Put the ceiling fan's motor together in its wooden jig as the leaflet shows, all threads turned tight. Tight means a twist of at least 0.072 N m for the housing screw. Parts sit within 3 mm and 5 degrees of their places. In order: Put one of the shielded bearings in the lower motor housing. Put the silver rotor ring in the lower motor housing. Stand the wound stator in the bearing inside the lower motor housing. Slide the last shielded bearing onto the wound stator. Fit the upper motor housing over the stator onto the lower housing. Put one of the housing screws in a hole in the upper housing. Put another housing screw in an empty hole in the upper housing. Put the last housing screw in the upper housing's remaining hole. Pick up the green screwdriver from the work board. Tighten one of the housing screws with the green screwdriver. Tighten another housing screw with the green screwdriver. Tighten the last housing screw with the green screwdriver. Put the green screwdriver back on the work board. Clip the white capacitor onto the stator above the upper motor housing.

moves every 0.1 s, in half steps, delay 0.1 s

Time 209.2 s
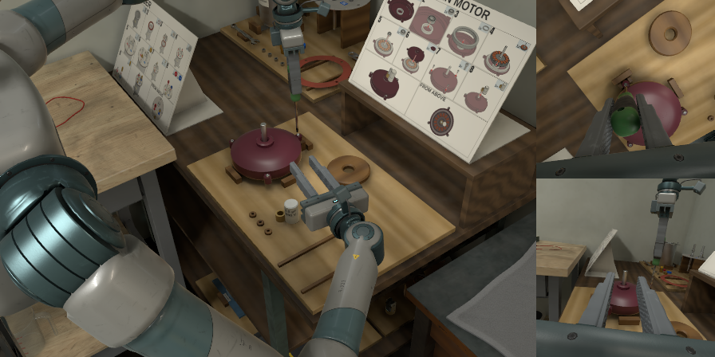C541 R499715508461500592592501539034e491713367 L498714580504600499511499401033e412629568

L497498499502354499500
L496500497502354499500e514490493
L496502497500352500500
L496502497500350500500
L496502497500348500500
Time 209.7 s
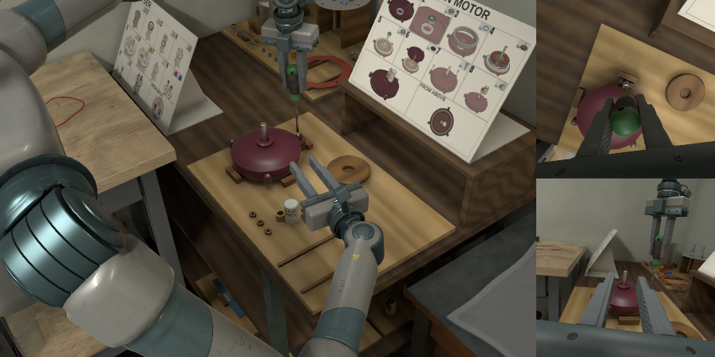C541 R499715508461500592592500539034e491713367 L497714580503600503590499456033e413627568

L496502497500348500500
L496506497500380500500
L496512497500424500500
L496512497
hold
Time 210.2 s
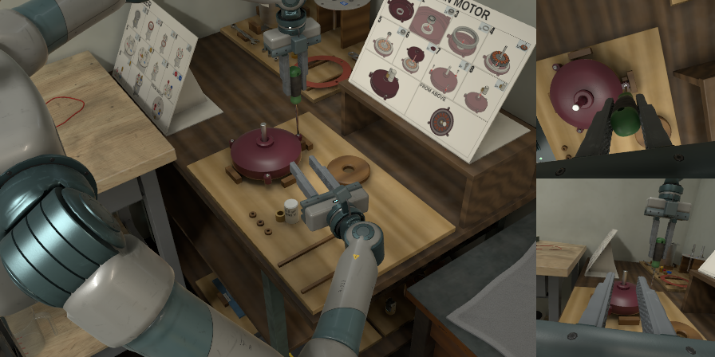C541 R499715508461500592592500539034e491713367 L497716580499600504589499546033e415627566

hold
hold
hold
L499502498500550500500
L499502498500598500500
